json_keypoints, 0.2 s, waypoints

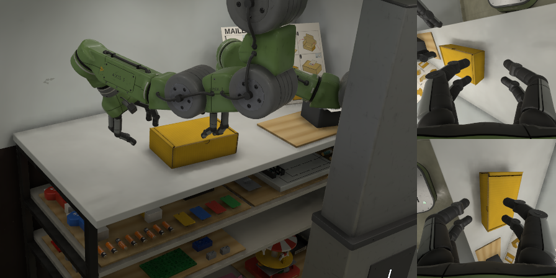R 449 66 162, 45 0 -89, 89 1 45, 59, tips 19 -38 147, 18 38 146, -18 38 146, -18 -37 146. L 498 235 153, 1 -54 -84, 0 84 -54, 59, tips 19 38 146, 18 -38 146, -18 -38 146, -18 38 146. Base. Camera -713 860 826, 73 -51 -45, -54 -84 8
{"right": {"points": [395.2, 66.1, 269.0, 413.7, 65.3, 143.9, 484.6, 66.3, 179.6], "thumb": [18.8, -37.7, 146.5], "index": [18.4, 37.7, 146.3], "middle": [-18.4, 38.0, 146.1], "ring": [-18.4, -37.4, 146.4]}, "left": {"points": [497.5, 299.6, 254.3, 498.1, 268.2, 131.8, 498.5, 201.5, 174.6], "thumb": [18.8, 37.6, 146.3], "index": [18.4, -37.6, 146.4], "middle": [-18.4, -37.7, 146.4], "ring": [-18.4, 37.8, 146.4]}, "base": [0.0, 0.0, 0.000]}

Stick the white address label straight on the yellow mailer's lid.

{"right": {"points": [404.4, 59.0, 265.4, 421.3, 59.2, 140.1, 493.2, 60.0, 175.3], "thumb": [18.8, -37.9, 146.6], "index": [18.4, 37.7, 146.0], "middle": [-18.4, 37.7, 145.9], "ring": [-18.4, -37.8, 146.5]}, "left": {"points": [506.5, 292.9, 251.5, 505.8, 262.6, 128.8, 506.6, 195.3, 171.2], "index": [18.4, -37.4, 146.3], "middle": [-18.4, -37.9, 146.0], "ring": [-18.4, 38.1, 146.5]}, "base": [1.8, -1.5, -0.001]}
